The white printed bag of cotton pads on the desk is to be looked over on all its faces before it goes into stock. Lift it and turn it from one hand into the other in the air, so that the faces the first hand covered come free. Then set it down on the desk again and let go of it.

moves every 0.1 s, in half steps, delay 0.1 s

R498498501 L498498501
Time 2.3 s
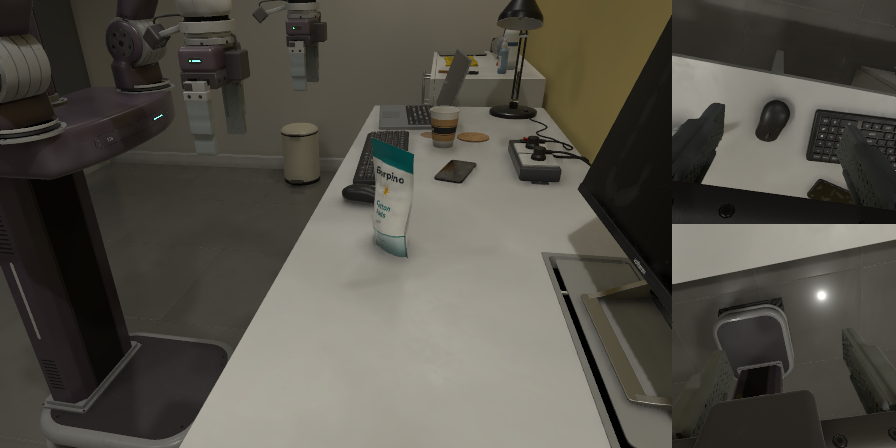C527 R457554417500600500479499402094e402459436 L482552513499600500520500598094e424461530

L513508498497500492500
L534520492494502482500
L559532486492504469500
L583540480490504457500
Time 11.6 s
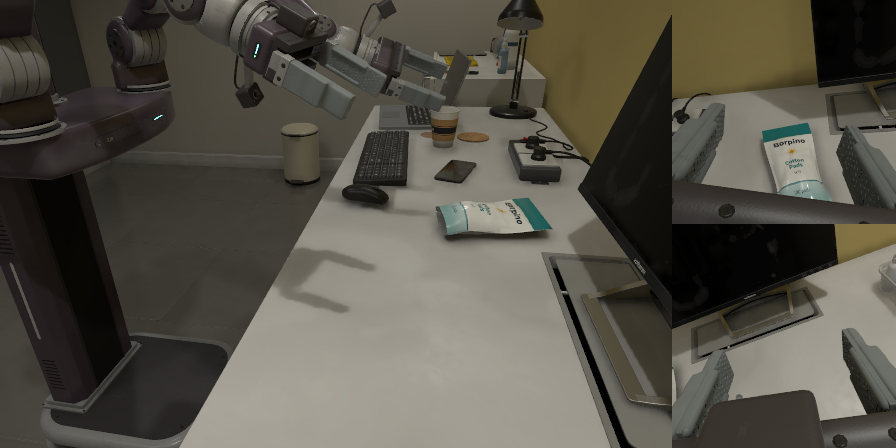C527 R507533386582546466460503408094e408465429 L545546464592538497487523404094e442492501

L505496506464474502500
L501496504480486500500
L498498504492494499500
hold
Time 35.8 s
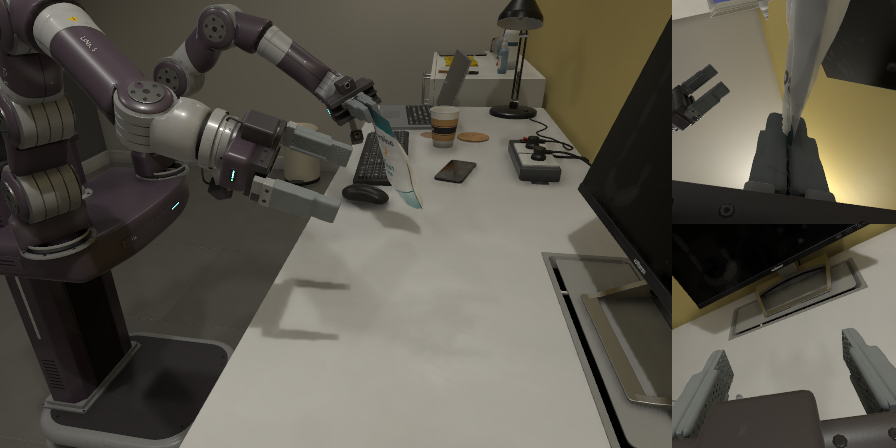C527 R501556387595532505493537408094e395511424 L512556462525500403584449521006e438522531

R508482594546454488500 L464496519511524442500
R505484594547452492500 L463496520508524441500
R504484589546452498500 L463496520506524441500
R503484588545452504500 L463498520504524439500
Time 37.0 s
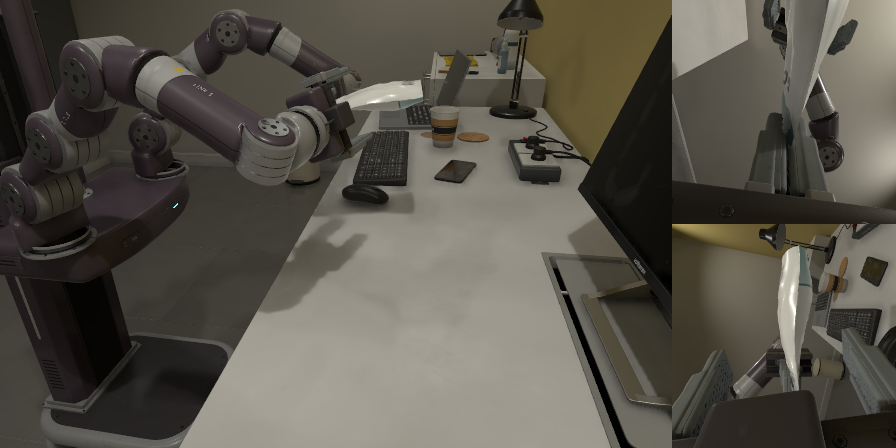C527 R505547444542496590530595490094e421530420 L489555475475500403476403506006e441525537

R511494542 L478498514493508480500
R504498519 L486498508496504491500
R499498506
hold
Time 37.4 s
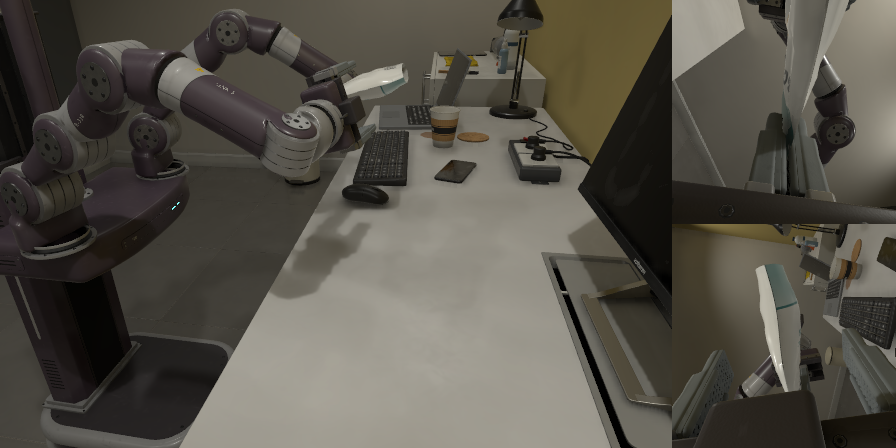C527 R507546450540495591529595492094e422530423 L486556477471499404468406510006e441525538

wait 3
L497498500500500497500
R497500500 L496496498
hold
R497498500
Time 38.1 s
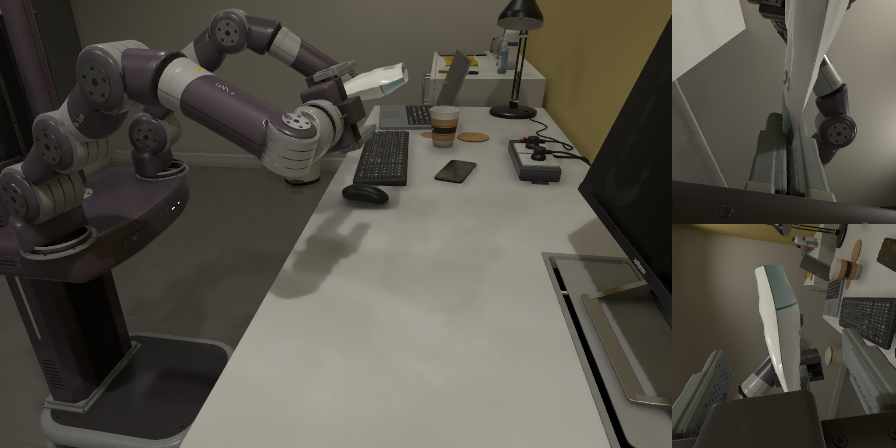C527 R507547449540495591529595492094e422530423 L485555477471500404467406510006e441525537

hold
hold
R512494526502500499500
R526490551502502496500
R536488571504504495500
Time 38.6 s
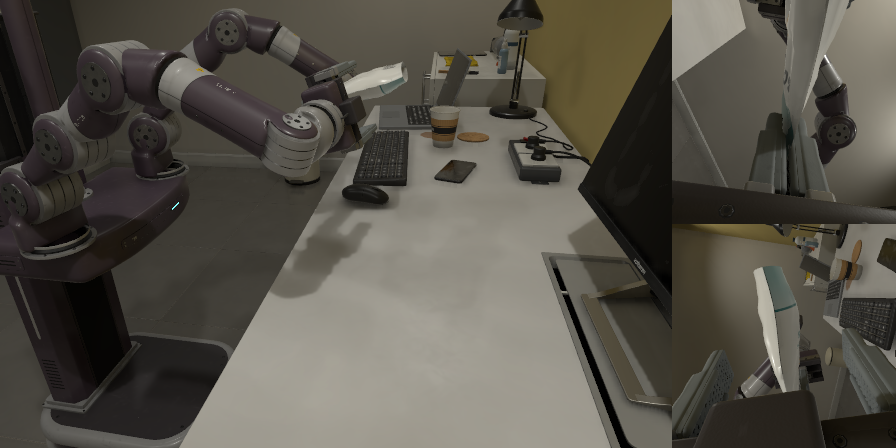C527 R509546453540494591530595493094e424531425 L485555477471500404467406510006e441525537

R539486578505506494500
R536488571504504495500
R526490555
R515492534
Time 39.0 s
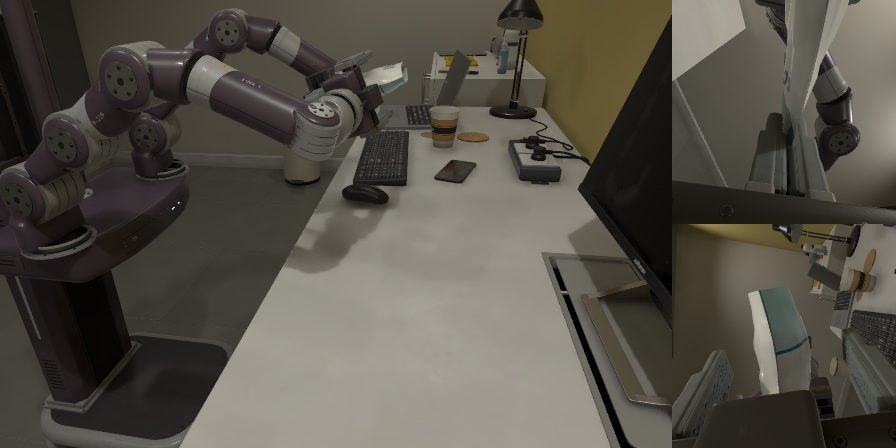C527 R517544468542491590533594494094e428532433 L486555477471500404468406510006e441525537

R507494520
hold
hold
R497498500500500500460
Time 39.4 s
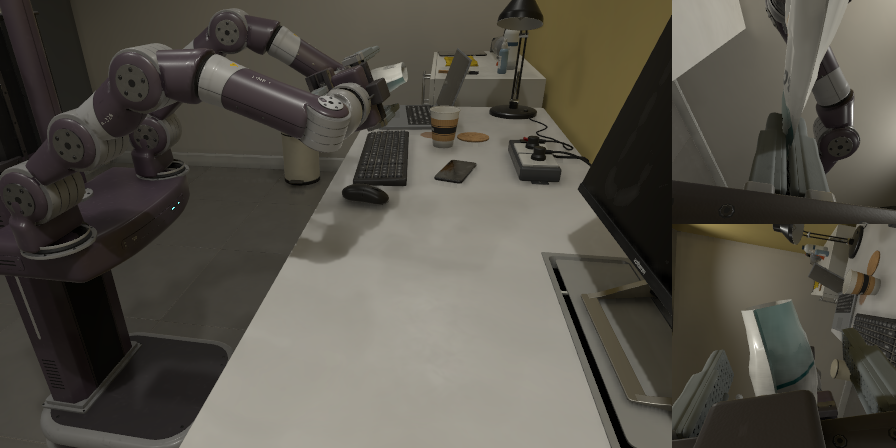C527 R519543472543491590533594494094e428533434 L485555477471500404468406510006e441525537

R497498500500500500460
R497498500500500500460
R497498500500500500475
hold
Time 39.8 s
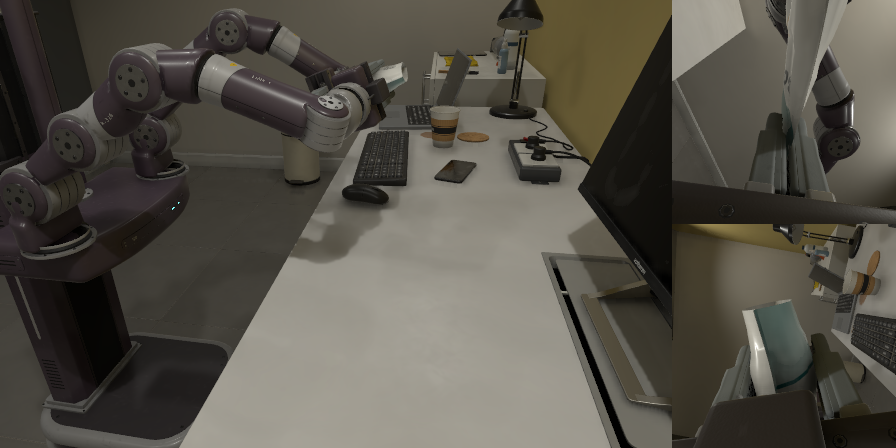C527 R519543472543491590533594494038e428533434 L486555477471500404467406510006e441525537

hold
hold
hold
L497498500501500502540
L497498500500500500540
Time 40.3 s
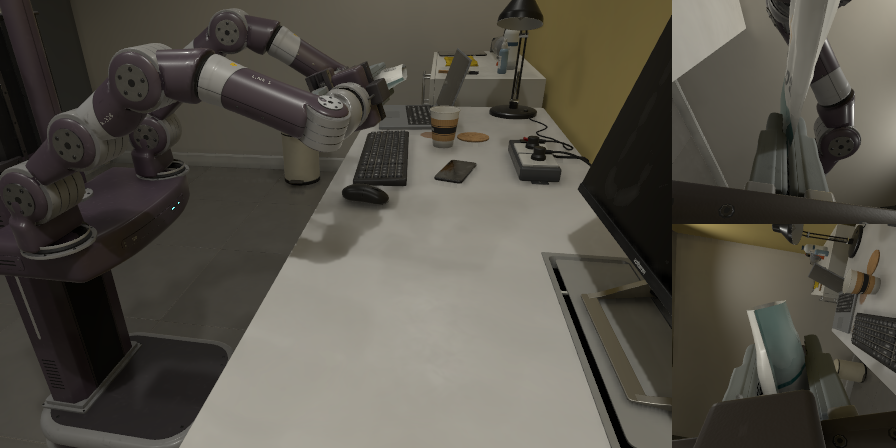C527 R519543472543491590532595494035e428533434 L485555477471500404468406509017e441525537

L497498500498500501538
hold
R498498501500500500504 L498498501500500500500
hold
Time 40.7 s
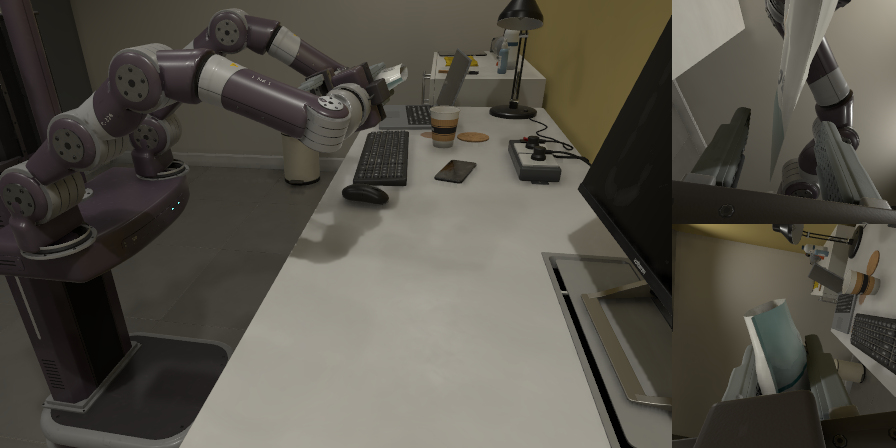C527 R519544472543491590533594494036e428533434 L485555477471500404468406510055e441525537

L501498514500500500539
L508500537
L514500565500496500500
L515500586500490500500
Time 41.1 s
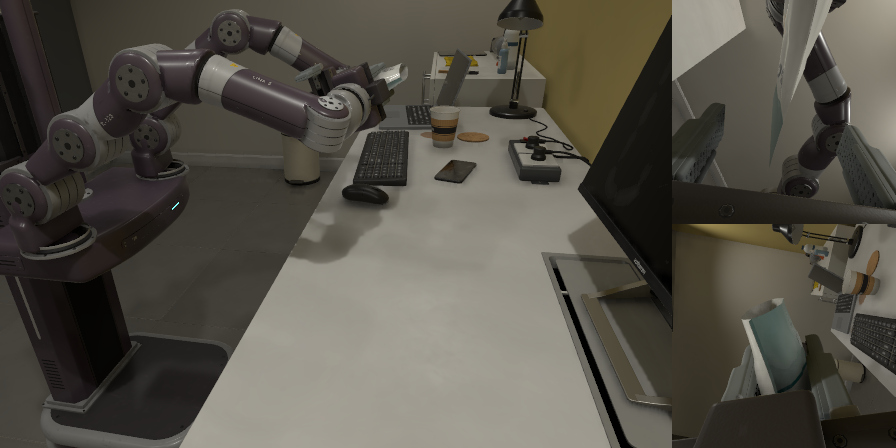C527 R519544472543491590533594494036e428533434 L488555485472500404468406509094e442525541

R497496500498502494500 L513498588500478500500
R496496495495502486500 L510498580500460500500
R497498490489504476500 L502496563502456499500
R499500486482506463500 L497498550502464499500
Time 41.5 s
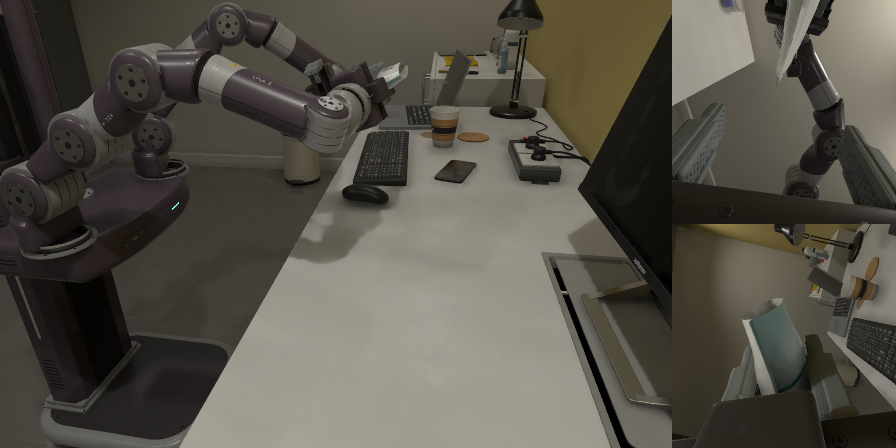C527 R519543471543490590542590490036e428533433 L490555502497500400466406501094e434520550

R502500483474510452500 L493500538500476500500
R504502482468514441500 L492498526500488500500
R503502480465516436500 L494498515
R501506482465518436500 L496498505
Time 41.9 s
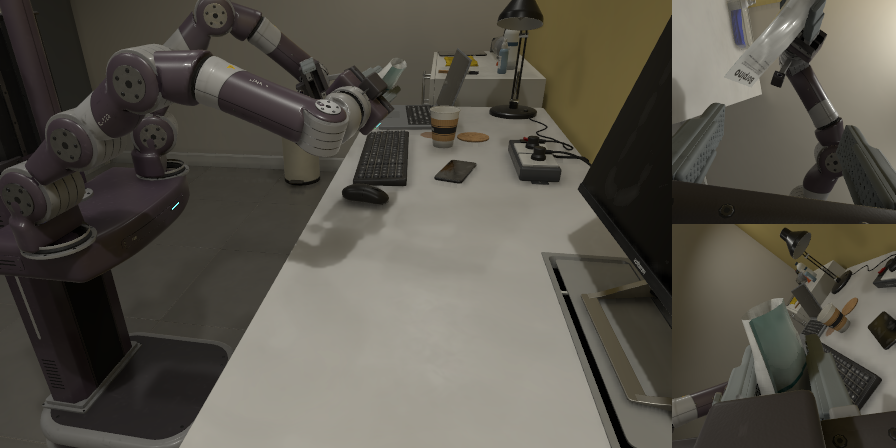C527 R520544467547491588573561468036e428532432 L489555508509500400466406497094e429517552

R502508483462518436500 L498498501500500500500
R504506485460518437500 L497498500
R502508486460518437500
R502510486459518438500
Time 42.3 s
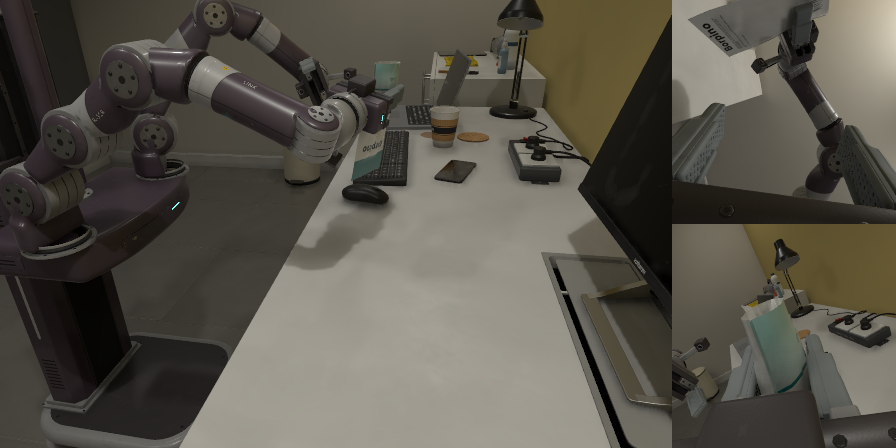C527 R521546464554490584584509447036e426531432 L489555508509500400467406497094e428517553

R503512488457520440500
R503512488456520441500
R503512488452518443500
R503516488451518444500
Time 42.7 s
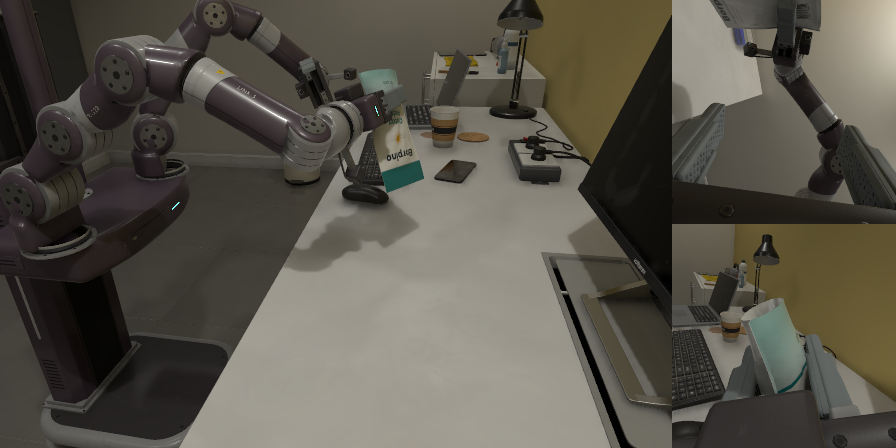C527 R522550461561492579568455442036e424529432 L489555508509500400467406497094e429517553

R502518489450518447500
R502518489446518448500
R502520489444518452500
R502522489441516452500
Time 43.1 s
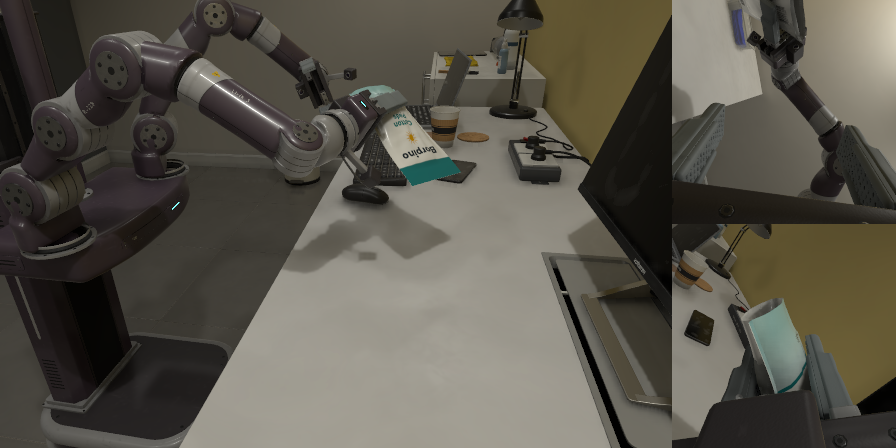C527 R523554459568496573535415462036e423527432 L489555508509500400467406497094e429517553

R503524490441514454500
R503526490438514457500
R501528492437512460500
R501530492436508461500
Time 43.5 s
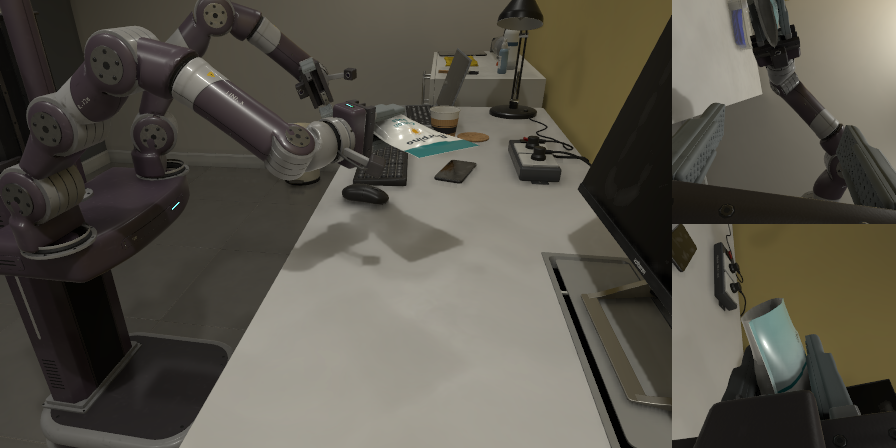C527 R524560456575504566502400504036e421526433 L489555508509500400467406497094e429517553

R501532492434506462500e502492503 Le503504500
R501534492434506462500
R500536493434504465500
R500542493430502467500
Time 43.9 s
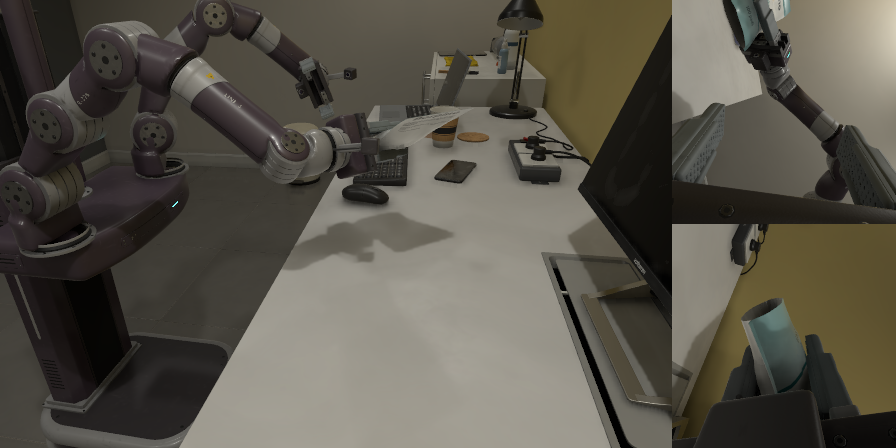C527 R525568455580512559476417550036e421525434 L489555508508500400466406497094e428517553

R501544492432500469500
R501546492432498469500
R500552493430494470500
R499556496434492472500
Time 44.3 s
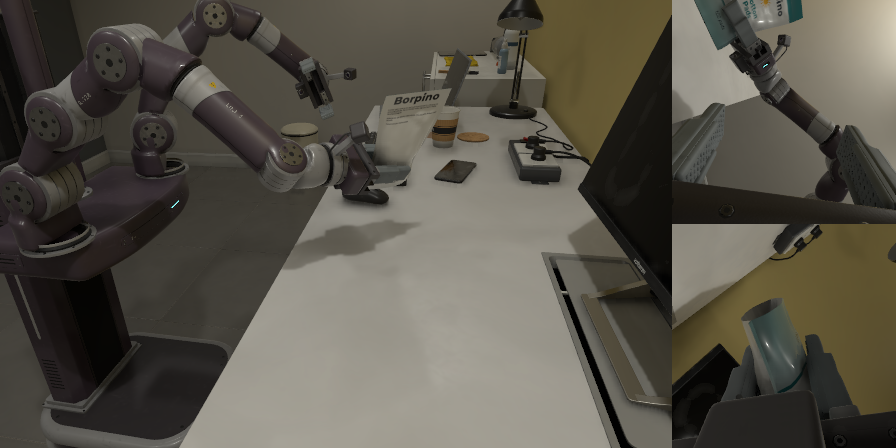C527 R525579453583522552459460582036e422526435 L489555508509500400467406497094e428517553

R499564496441492474500
R499576496452492479500
R498580497468494487500
R498574497485498494500
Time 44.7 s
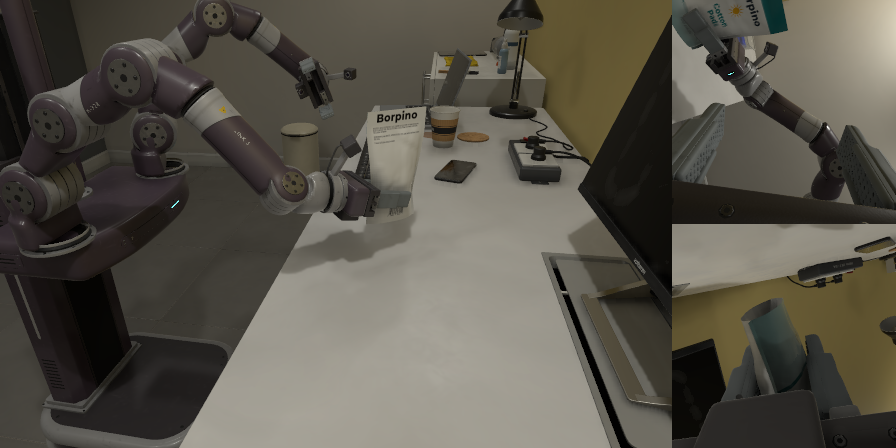C527 R526595452583526548450498587036e427533435 L489555508509500400467406497094e428517553

R497562500
R497548500
R497534500
R497522500
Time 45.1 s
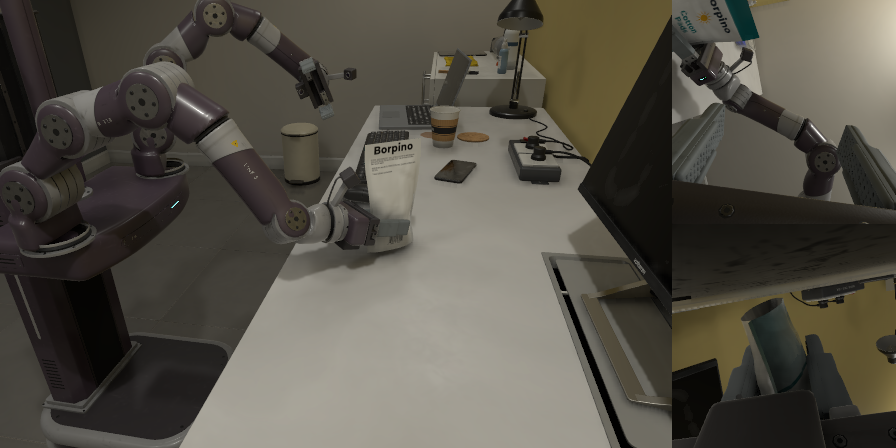C527 R526606452584526548450500587036e431540434 L489555508509500400467406497094e428517553

R497516500
hold
hold
hold
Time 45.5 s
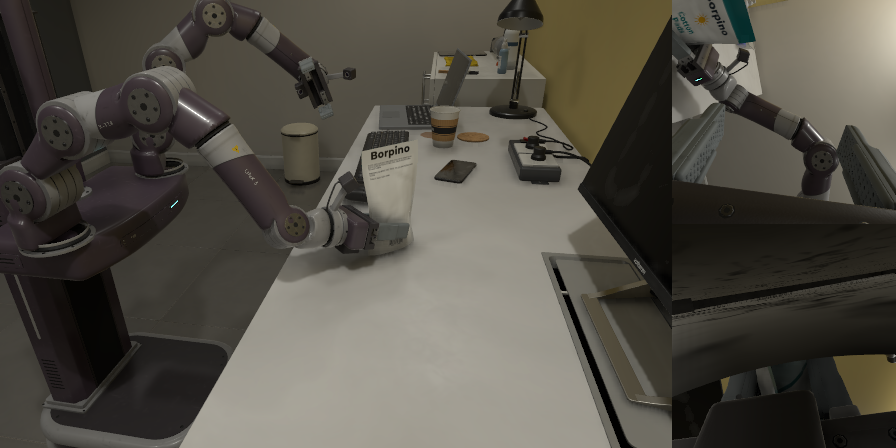C527 R525607452584525548450500587036e431541434 L489555509509500400466406497094e429517553

hold
R499510498498500501500
hold
hold
L500498497
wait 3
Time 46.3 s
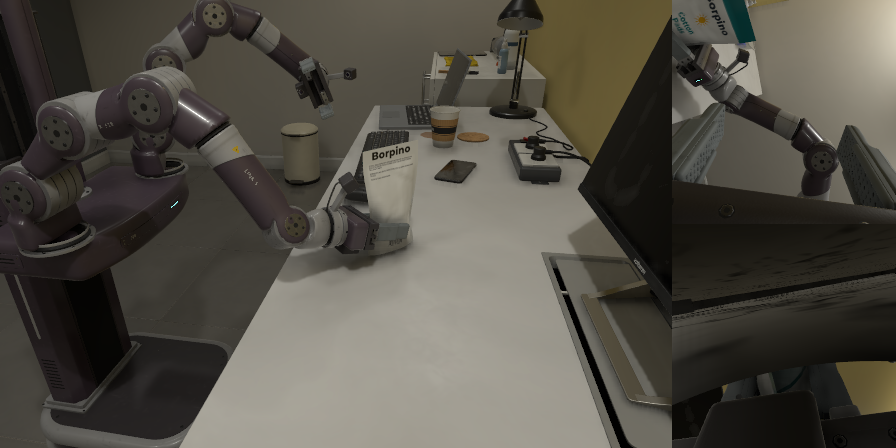C527 R525607452584525548450500587036e431541433 L489555508509500400466406497094e429517552

R500502500
R500496500498500501529
hold
R497494500
hold
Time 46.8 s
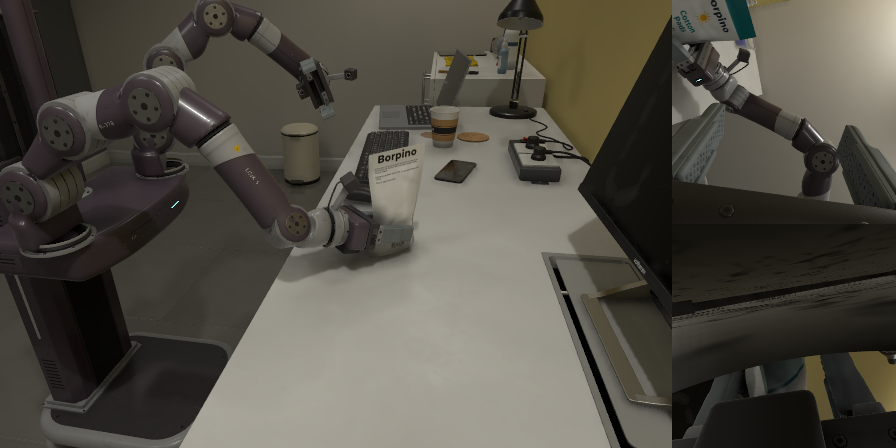C527 R526607452584526548450500587065e431541434 L489555508509500400467406497094e429517552

R494496499500500500528
R484494492
R467486482
R440472467
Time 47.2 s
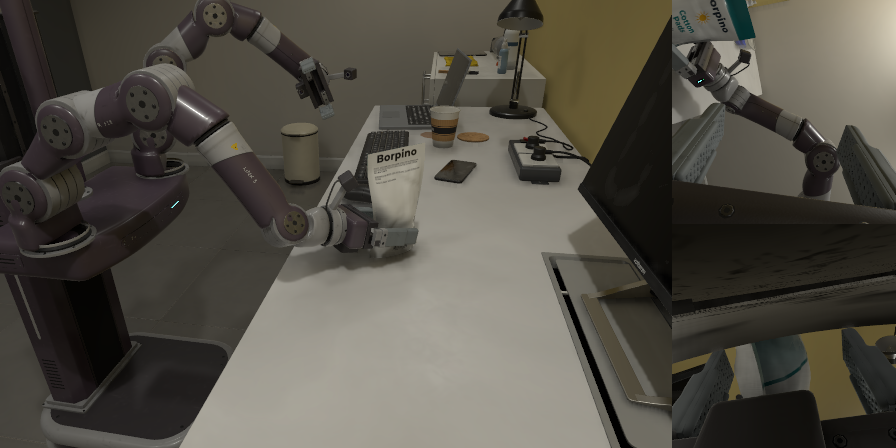C527 R523606451584526548450500587093e429538433 L489555508509500400467406497094e429517552

R418462454
R410452450
R411448452
R422446456
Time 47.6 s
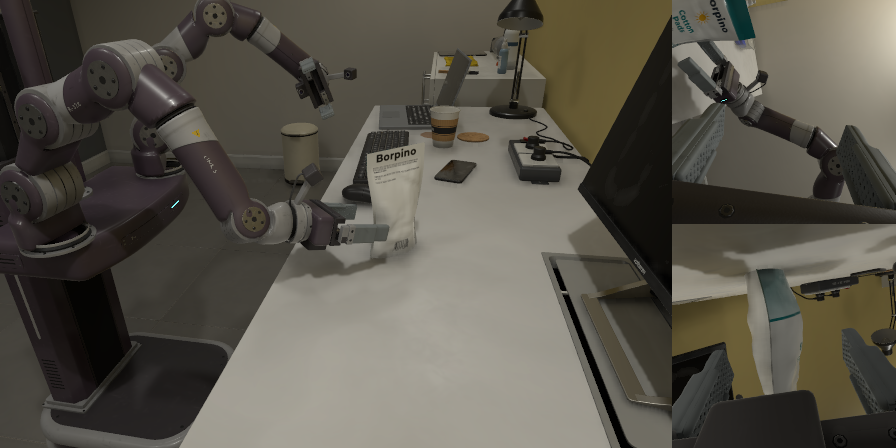C527 R506597441584526548450500587093e416526428 L489555508508500400466406497094e429517552

R436454465
R455466476
R473478488
R488486494
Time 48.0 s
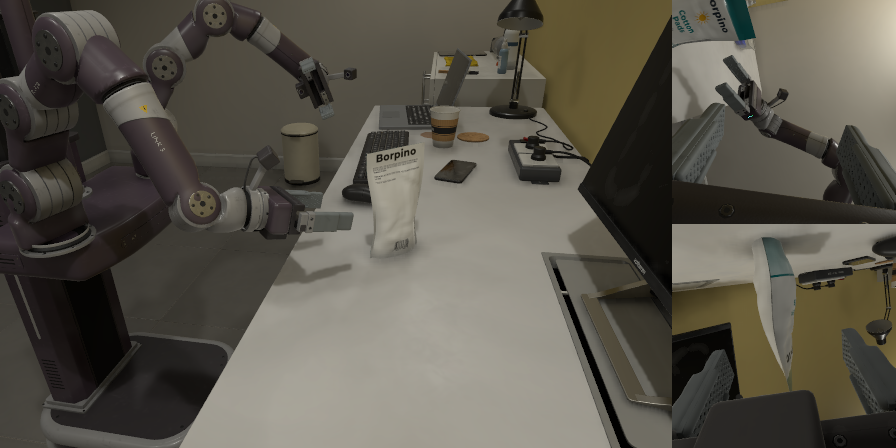C527 R495589434584526548450500587093e407519426 L489555508508500400466406497094e429517552

hold
hold
hold
hold
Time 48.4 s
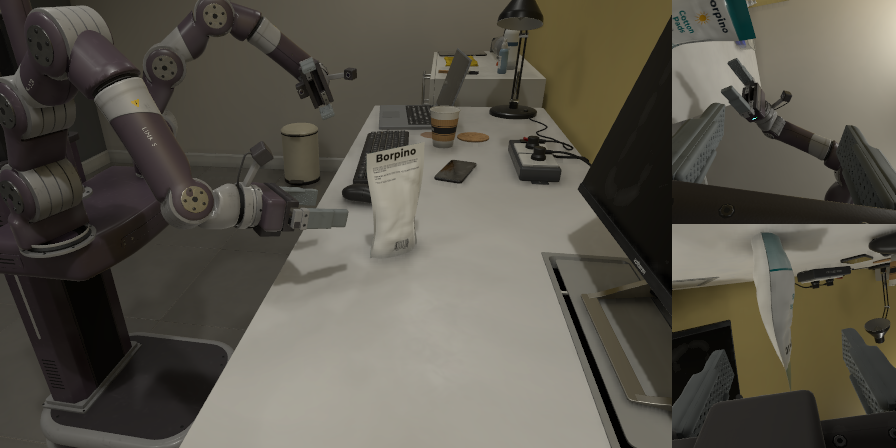C527 R494588434584526548450500587093e406519426 L489555508509500400467406497094e429517552

hold
hold
hold
hold
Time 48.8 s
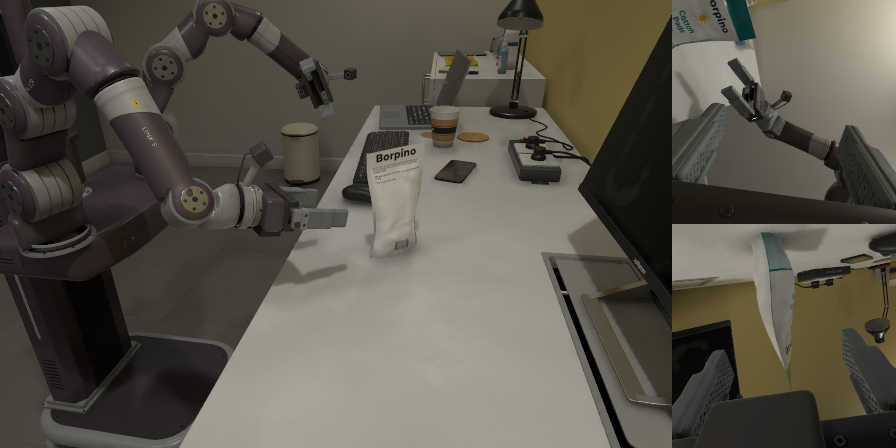C527 R494588434584526548450500587093e406519426 L489555508509500400467406497094e429517552

hold
hold
hold
hold
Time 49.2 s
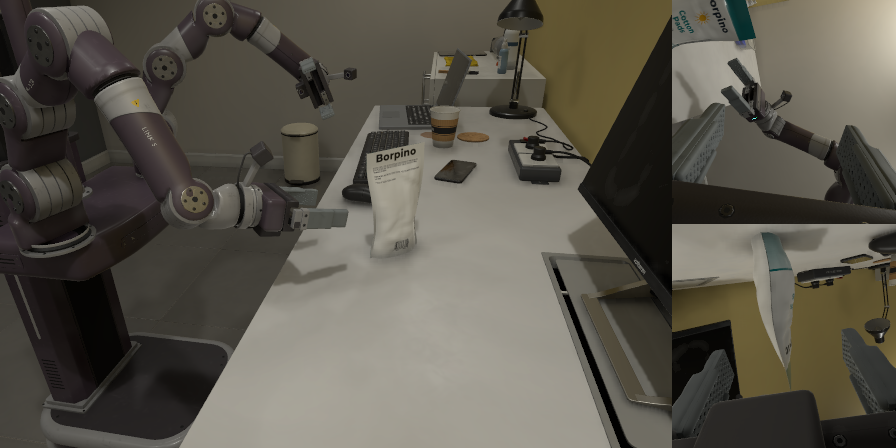C527 R494588434584526548450500587093e406519426 L489555508509500400467406497094e429517552

done
